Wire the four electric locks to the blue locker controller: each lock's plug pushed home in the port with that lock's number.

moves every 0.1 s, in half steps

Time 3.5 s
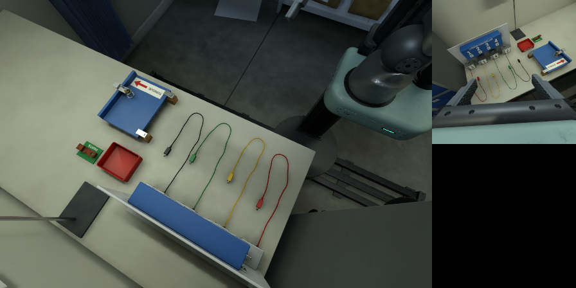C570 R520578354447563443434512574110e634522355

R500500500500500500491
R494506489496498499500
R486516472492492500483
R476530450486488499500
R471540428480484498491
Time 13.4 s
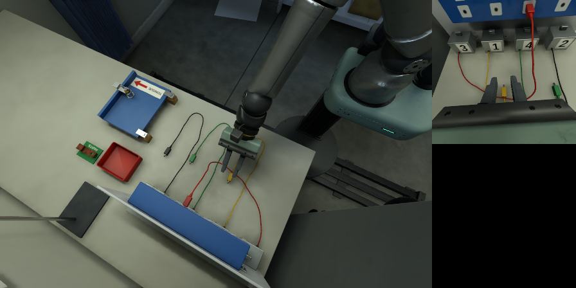C570 R501660286468567433410500543026e559544352

R522558529
R514538521
R508518510
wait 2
R500500500
R498502498
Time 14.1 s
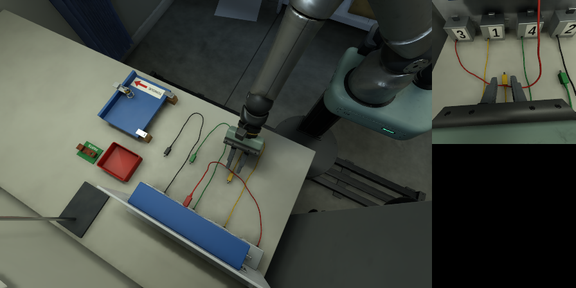C570 R505669291469567433409500542026e555548352

R493512484
R488522473500502500500
R489534475
R493538486500502500500
R497532495
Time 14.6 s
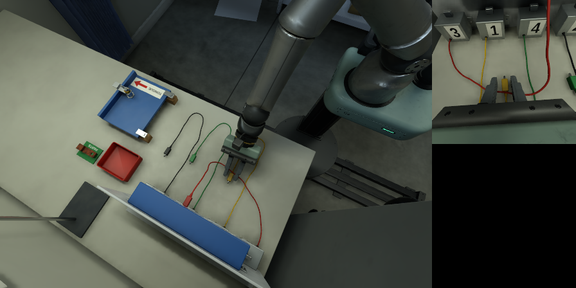C570 R503676286468567433410500543026e550554347

R502522502e486516499
R501512504e491508504
R500504502e497502503
hold
hold
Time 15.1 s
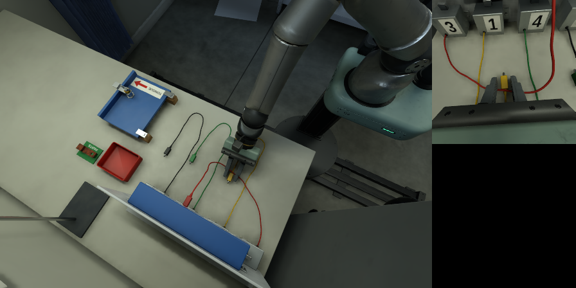C570 R503679286468567433410500543026e548556347

R500500500500500500490
R500500500500500500490
R500500500500500500490
R500500500500500500492
R500500500500500500492
R500500500500500500492
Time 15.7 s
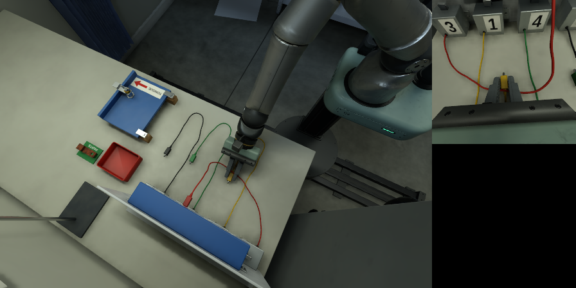C570 R503679286468567433410500543013e548556347

hold
R500500500500500500493
R500500500500500500493
R500500500500500500494
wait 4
R493486492
R485468482500502500500
R482448469
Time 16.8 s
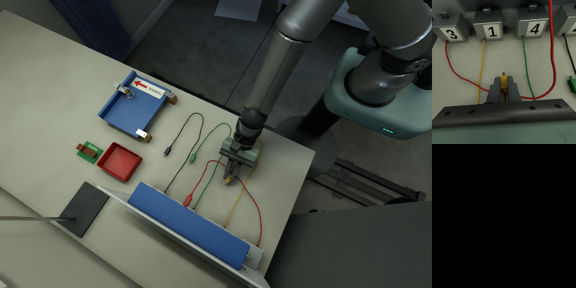C570 R501675283467567434410500544013e549554347

R483434457500502500500
R492426443500504500500
R505426431500504500500
R514432425500504500500
R521438423500504500500
